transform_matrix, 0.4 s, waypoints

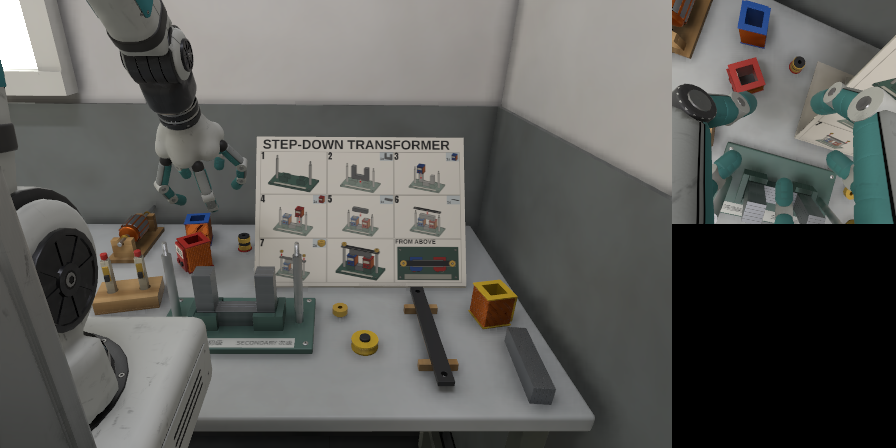R 538 -9 219, 48 -1 -88, -48 -84 -25, 83, tips 0 -50 146, 47 -15 147, 29 40 146, -29 40 147, -47 -16 147. Base. Camera -178 -231 486, 90 -1 -43, 0 -100 1
matrix: 0.731 -0.483 0.482 0.538 -0.545 -0.838 -0.015 -0.009 0.411 -0.252 -0.876 0.219; gripper: 0.083; thumb: 0.000 -0.050 0.146; index: 0.047 -0.015 0.147; middle: 0.029 0.040 0.146; ring: -0.029 0.040 0.147; little: -0.047 -0.016 0.147
base: 0.000 0.000 0.000

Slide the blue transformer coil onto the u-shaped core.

matrix: 0.916 -0.111 0.384 0.663 -0.133 -0.991 0.031 0.047 0.377 -0.079 -0.923 0.199; ring: -0.029 0.041 0.147
